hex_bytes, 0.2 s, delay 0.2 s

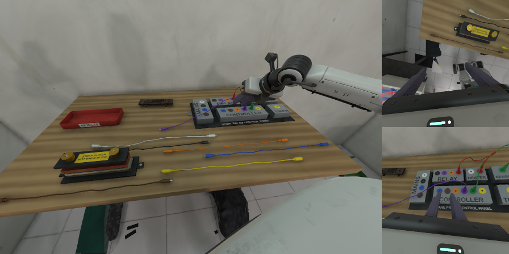R 218 318 530, -21 74 64, 97 22 5, 30. L -449 153 59, 0 100 0, 88 0 48, 128. Base. Head -29 42. Camera 440, 0 66 75, 100 0 0

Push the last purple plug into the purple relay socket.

7926B08267C26C4945C4D800800800800800800000800800800800800
